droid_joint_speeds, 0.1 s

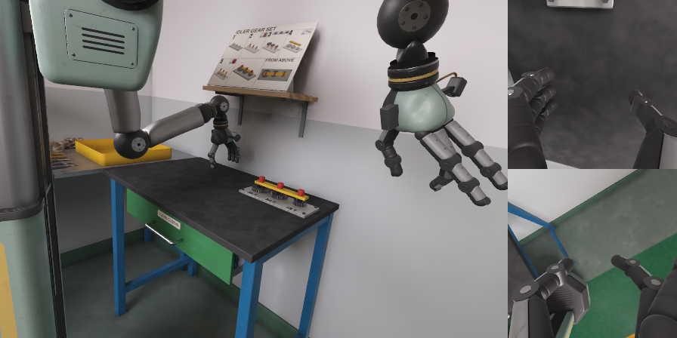R joints 119 87 -115 126 -73 -14 -137, 477 -426 1066, 42 -3 -91, -9 -100 -1, 50, tips 0 -35 145, 23 102 129, 0 33 147, -23 103 129. L joints 3 -4 19 115 -13 -106 13, 482 332 889, 18 5 -98, -93 -32 -19, 95, tips 0 57 145, 23 -56 147, 0 -56 147, -23 -56 147. Torso joints 815. Base. Camera 36 -644 1153, 51 82 -25, 86 -49 11

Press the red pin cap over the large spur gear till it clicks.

[0.00, 0.00, 0.00, 0.00, 0.00, 0.00, 0.00, 0.61, 0.000, 0.000, 0.000, 0.000, 0.000, 0.000, 0.000, 0.000, 0.000, 0.000, 0.000, 0.000, -0.10, -0.15, 0.45, 0.23, 0.01, 0.01, -0.49, 0.08, 0.000, 0.036, 0.001, 0.000, -0.036, 0.001, 0.000, -0.036, 0.001, 0.000, -0.031, 0.001, 0.000, 0.000, 0.000, 0.00]
